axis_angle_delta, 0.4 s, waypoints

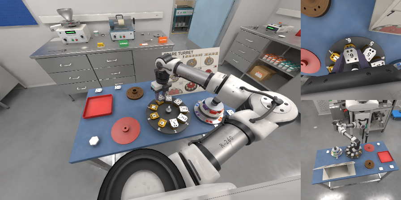R 661 -135 94, -1 1 -100, 41 -91 -1, 38. Base. Head -9 49. Camera 247 -12 551, 65 -10 -75, -15 -99 0

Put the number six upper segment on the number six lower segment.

position: -0.1 0.1 -0.3; rotation: -0.77 -0.32 -0.56 0.5; gripper: 2.8
base: 0.0 0.0 0.0
